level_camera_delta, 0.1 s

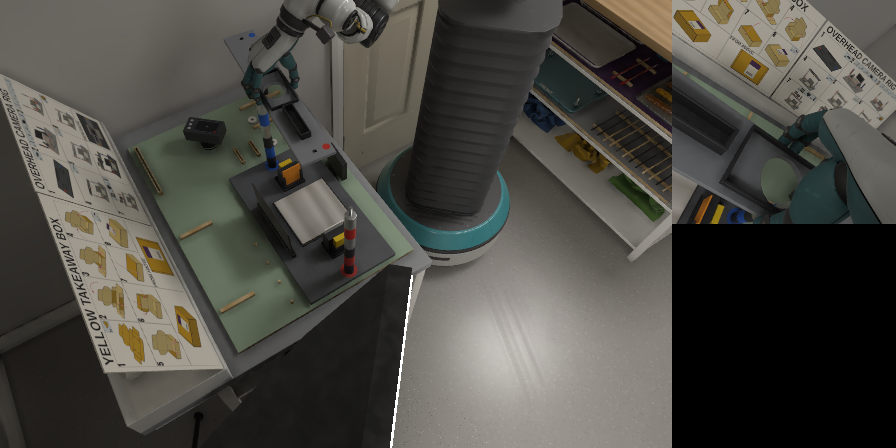R -138 777 819, 1 100 -1, -89 1 -46, 71, tips 15 4 125, 24 89 126, 7 89 125, -10 43 55, -22 42 50. Base. Camera 1948, -1 85 53, 100 1 0

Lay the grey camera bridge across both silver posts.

R498500500500500500485t501522499i499490500m500489499r500500500l500500500
